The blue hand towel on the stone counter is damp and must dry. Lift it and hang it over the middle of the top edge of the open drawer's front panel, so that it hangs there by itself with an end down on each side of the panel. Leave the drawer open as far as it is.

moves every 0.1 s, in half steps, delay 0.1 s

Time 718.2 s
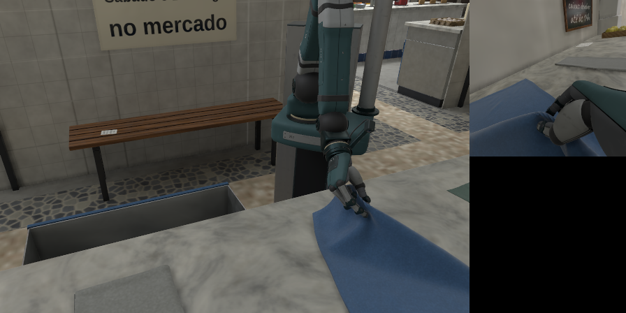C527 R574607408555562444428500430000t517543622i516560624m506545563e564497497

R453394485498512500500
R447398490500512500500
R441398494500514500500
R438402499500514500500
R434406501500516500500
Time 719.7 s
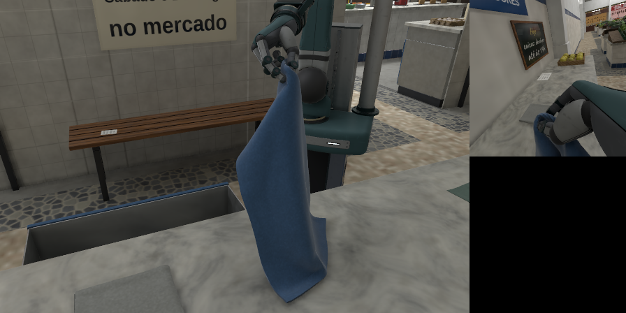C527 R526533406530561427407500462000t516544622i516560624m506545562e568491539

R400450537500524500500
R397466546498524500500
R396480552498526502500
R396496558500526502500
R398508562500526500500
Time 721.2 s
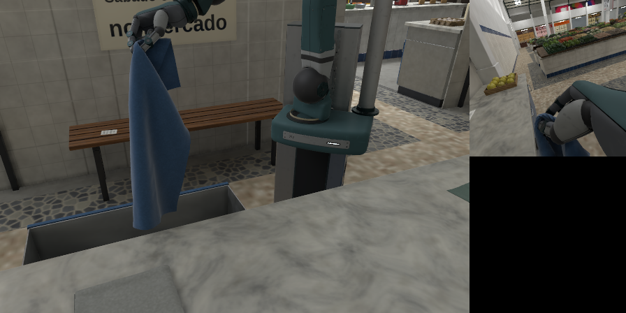C527 R453530444482559421403500523000t515545622i516561625m506545562e564490530

R472508522
hold
hold
hold
hold
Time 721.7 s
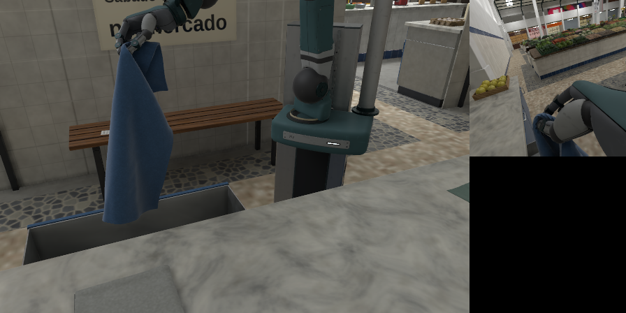C527 R447532448478559422404500528000t517546622i519562625m506545562e561490528

hold
hold
hold
hold
hold
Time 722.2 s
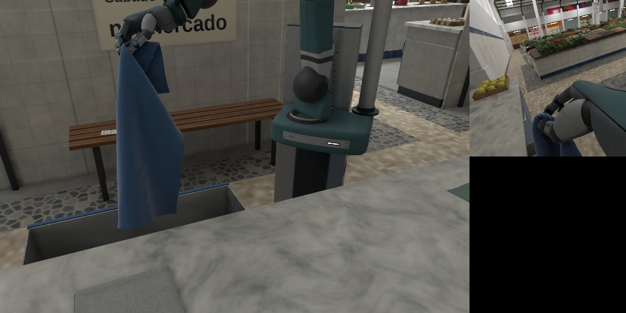C527 R446532449478559422404500528000t517546622i519562625m506545562e561490528

hold
hold
hold
hold
hold
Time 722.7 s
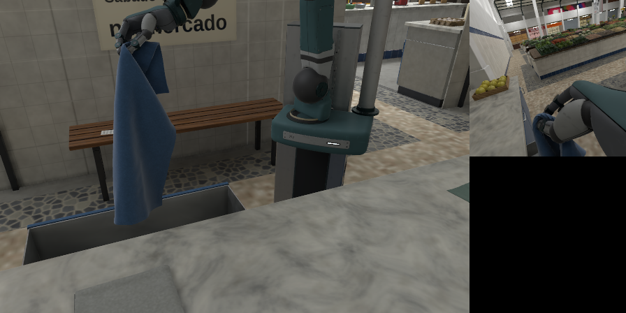C527 R446532448478559422404500528000t517546622i519562625m506545562e561490528

hold
hold
hold
hold
hold
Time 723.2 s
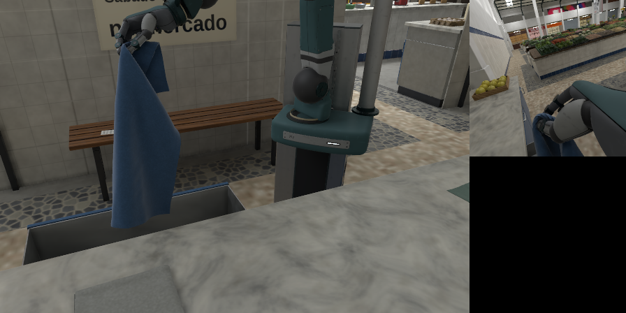C527 R446532448478559422404500528000t517546622i519562625m506545562e561490528

hold
hold
hold
hold
hold
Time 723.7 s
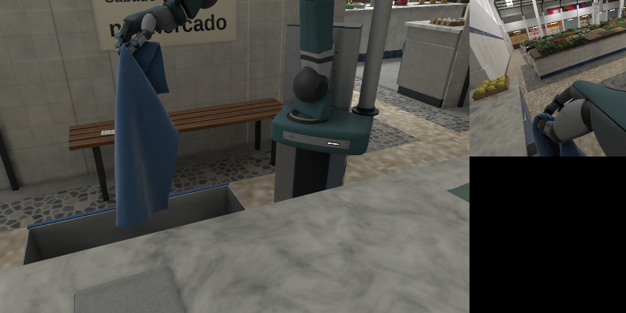C527 R446532448478559422404500528000t517546622i519561625m506545562e561490528

hold
hold
hold
hold
hold
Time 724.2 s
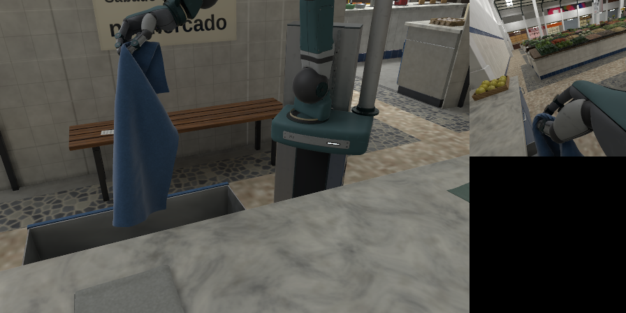C527 R446532448478559422404500528000t517546622i519561625m506545562e561490528

hold
hold
hold
hold
hold
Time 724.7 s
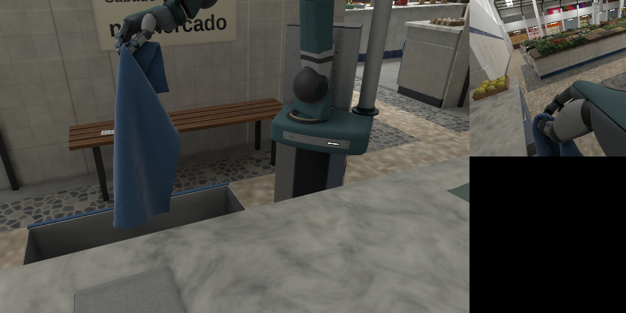C527 R446532448478559422404500528000t517546622i519561625m506545562e561490528

hold
hold
hold
hold
hold
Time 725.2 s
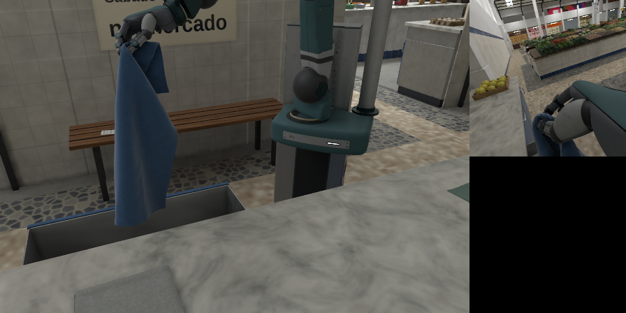C527 R446532448478559422404500528000t517546622i519561625m506545562e561490528

hold
hold
hold
hold
hold
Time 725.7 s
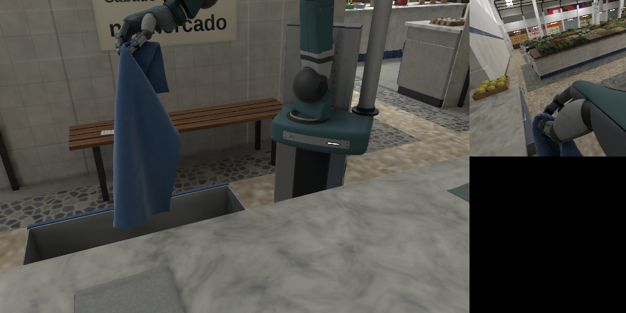C527 R446532448478559422404500528000t517546622i519561625m506545562e561490528

hold
hold
hold
hold
hold
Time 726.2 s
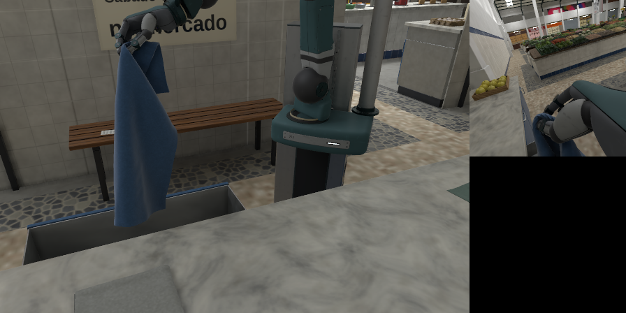C527 R446532448478559422404500528000t517546622i519561625m506545562e561490528

hold
hold
hold
hold
hold
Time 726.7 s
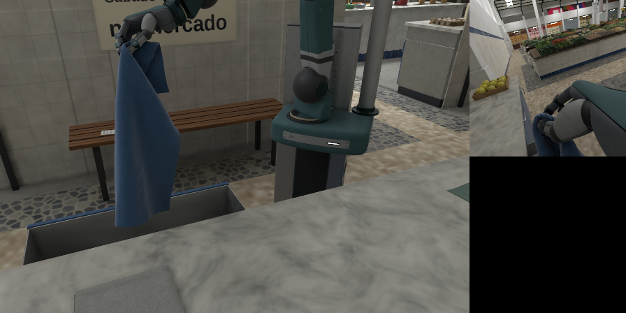C527 R446532448478559422404500528000t517546622i519561625m506545562e561490528

hold
hold
hold
hold
hold
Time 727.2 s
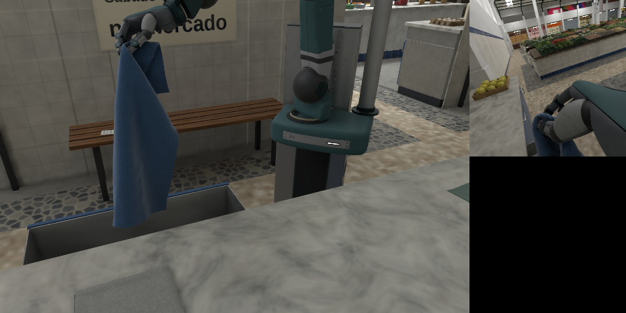C527 R446532448478559422404500528000t517546622i519561625m506545562e561490528

hold
hold
hold
R498526502
R498556502
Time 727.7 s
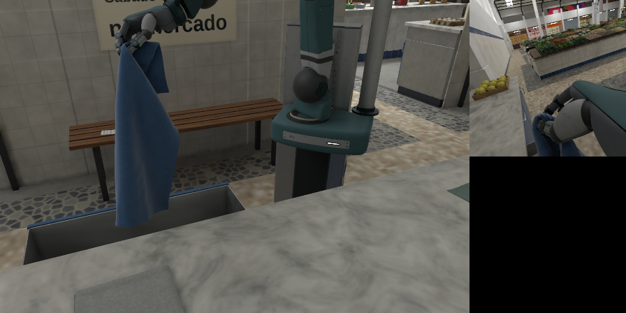C527 R446532448478559422404500528000t517546622i519561625m506545562e561490528

R498582504
R498592506500502500500
R497598510
R495600512500502500500
R493604515500504500500
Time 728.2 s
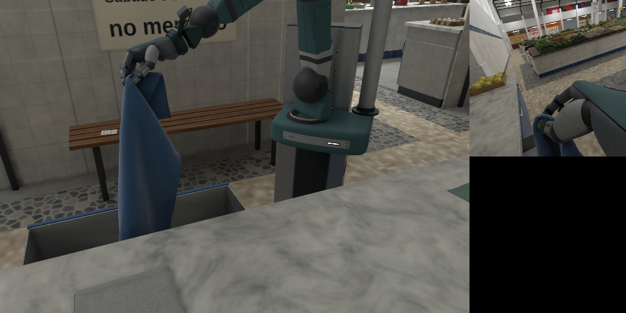C527 R446552450477559423404500529000t517546622i519561625m506545562e557491525

R491604519500504500500
R486602521500506500500
R482602525500506500500
R478602528500508500500
R476602534500508500500
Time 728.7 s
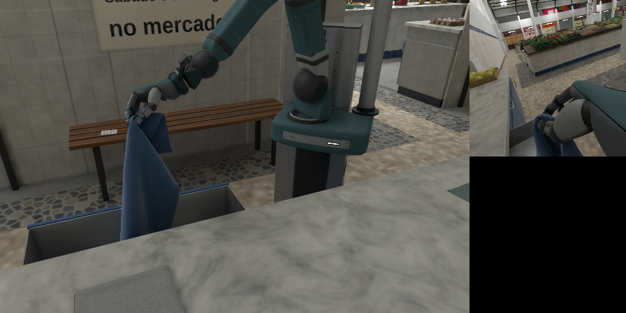C527 R443578454474559424405500532000t517546622i519562625m506545562e544493519

R473598538500510500500
R469594546500512500500
R466586561500514500500
R463576573500516502500
R460562585500518502500
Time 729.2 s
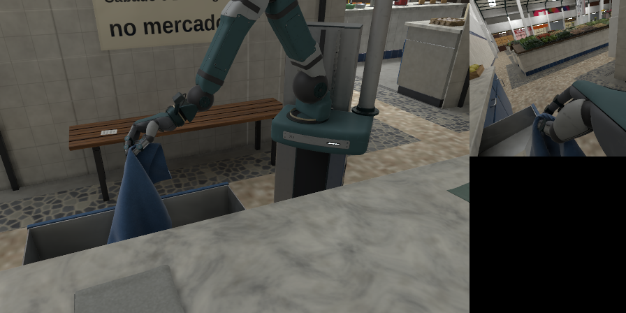C527 R435603465468559426409501541000t517546622i519562625m506545563e525502513

R459554591500520500500i501474488
R463558591500520500500
R466568585500518500500
R471584570500516500500
R478596556500512500500
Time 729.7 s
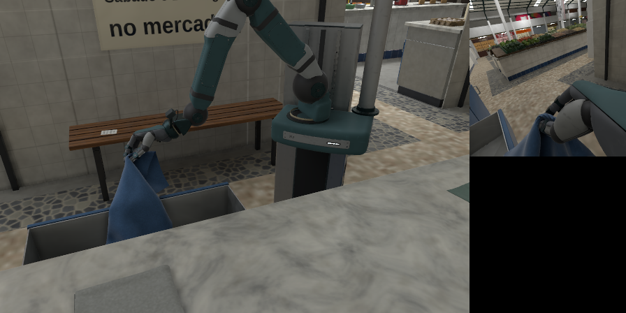C527 R425619485456559432416500555000t515546621i516562625m506545563e510511516

R487604537500508502500
R494604525
R499596510
R502584500
R504566494500498500500
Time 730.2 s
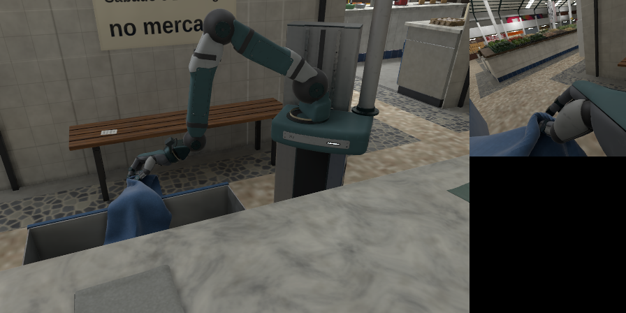C527 R422645494452558435420500559000t514546621i516562625m506545563e493531516

R503552492
R504530496
hold
hold
hold
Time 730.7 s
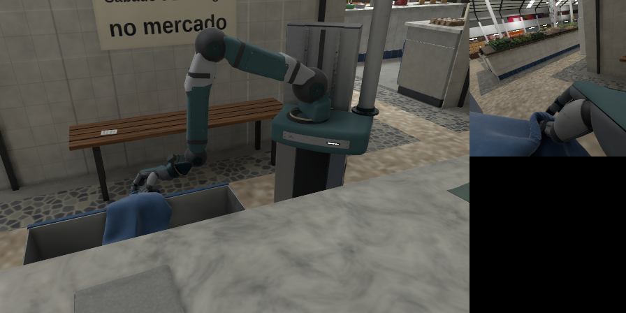C527 R423656492452558434419500559000t514546621i516562625m506545563e488541514

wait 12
Rt503513494i503479492m500500502
Rt502496500i501493497m500498506
Rt501482503i499505500m500499507
Rt501479503i499508501m500499509
Rt500480502i499510501
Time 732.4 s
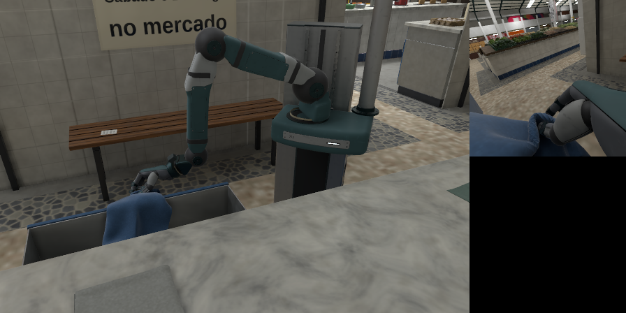C527 R423656492453558434419500559000t515541622i516561624m506544567e488541515

Rt500490501i500505501m500500505
Rt500497500i500501500m500500502
Rt500499500i500501500
R509490509500502500500t500488500i500513500
R518476525500504500500t500476500i500525500
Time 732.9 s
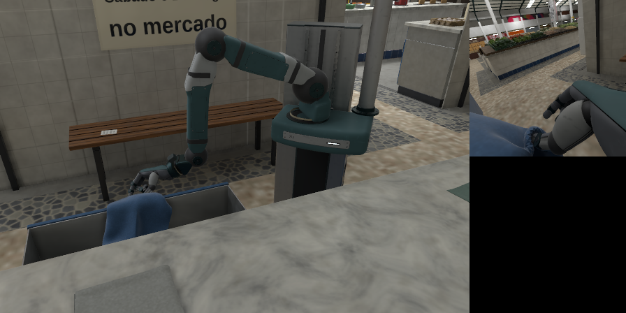C527 R423656492452558434419500559019t515523625i515570626m506544574e488541515

R521464545500508500500t501470499i500530499
R517460561500512500500t501477499
R503460572500514500500t500485498i500513497
R490462579500516500500
R485468575500516500500
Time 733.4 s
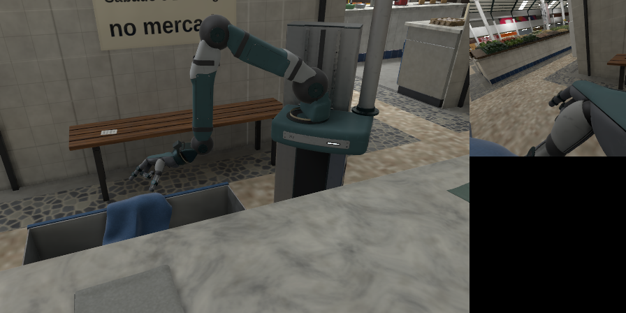C527 R426647504447558438424500565067t516491624i515602625m506544574e491532521

R485474567500514500500
R491484543t500499500
R495494518
hold
R500502502500500500500
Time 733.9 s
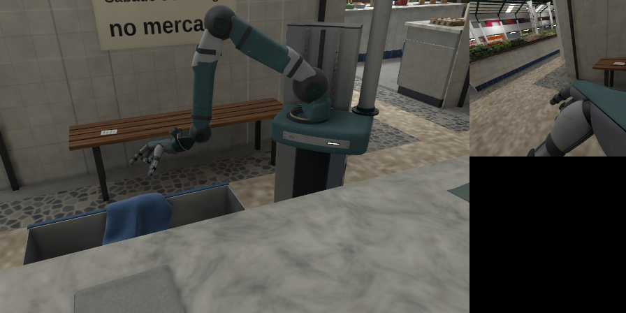C527 R423642517442559443430500572072t515488623i515606623m506544574e494528528

R500500502
hold
hold
hold
hold
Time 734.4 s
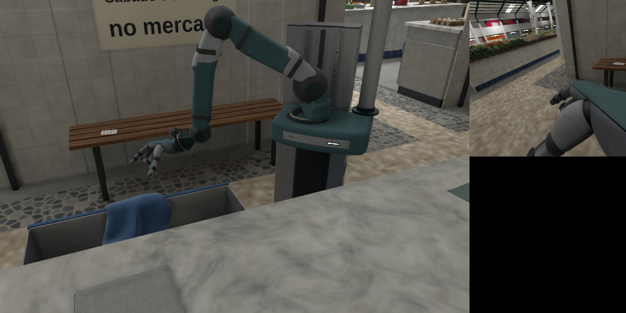C527 R423642518442559444430500572072t515488623i515606623m506544574e493528528

hold
hold
hold
hold
hold
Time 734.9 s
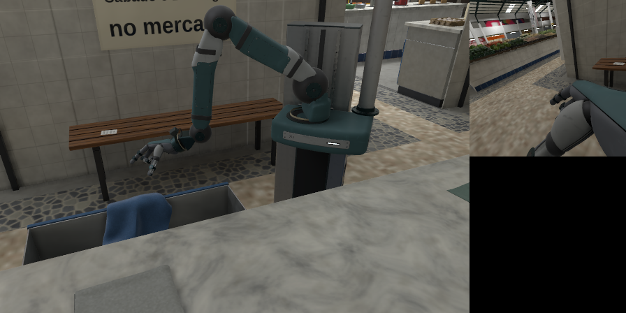C527 R423642518442559444430500572072t515488623i515606623m506544574e493528528

hold
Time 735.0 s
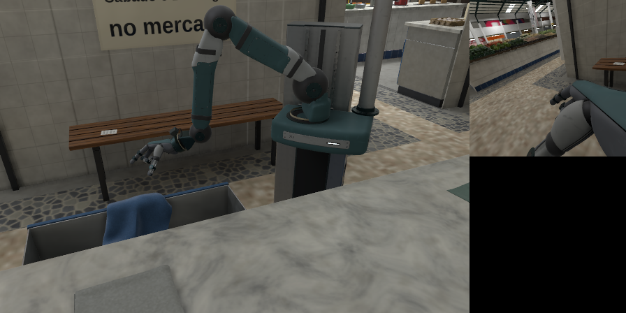C527 R423642518442559444430500572072t515488623i515606623m506544574e493528528

hold
hold
hold
hold
hold
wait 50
done
